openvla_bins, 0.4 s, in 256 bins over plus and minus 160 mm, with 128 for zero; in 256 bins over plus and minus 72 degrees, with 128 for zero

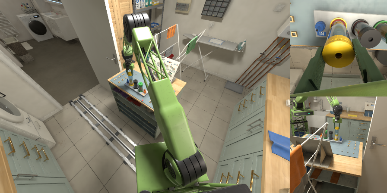R -172 -252 1154, 0 64 76, 93 27 -23, 50. Base. Head -8 50. Camera 1759, 0 -64 -77

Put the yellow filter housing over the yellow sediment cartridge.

128 156 161 128 128 128 99 128 128 128 128 128
